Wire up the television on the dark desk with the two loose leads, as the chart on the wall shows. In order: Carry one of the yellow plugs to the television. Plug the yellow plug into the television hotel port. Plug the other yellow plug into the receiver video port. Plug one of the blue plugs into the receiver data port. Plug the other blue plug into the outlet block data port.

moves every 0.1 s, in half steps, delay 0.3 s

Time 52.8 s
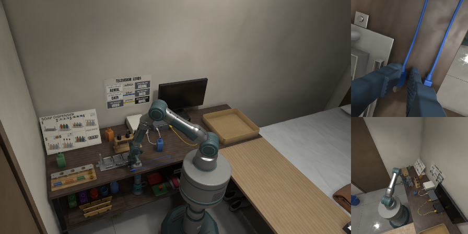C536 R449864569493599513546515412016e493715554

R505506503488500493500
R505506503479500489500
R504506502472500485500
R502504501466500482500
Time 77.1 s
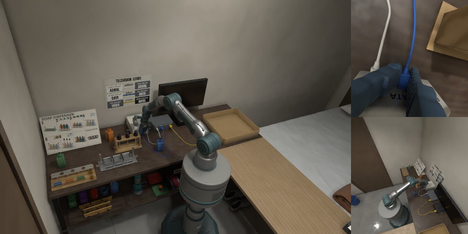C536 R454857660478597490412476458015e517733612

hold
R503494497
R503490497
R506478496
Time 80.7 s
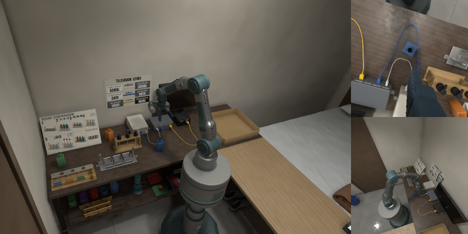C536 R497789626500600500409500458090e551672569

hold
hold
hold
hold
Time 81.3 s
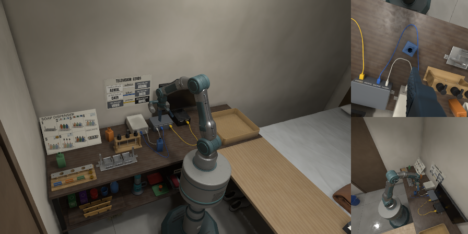C536 R497789626500600500409500458090e551672569

done
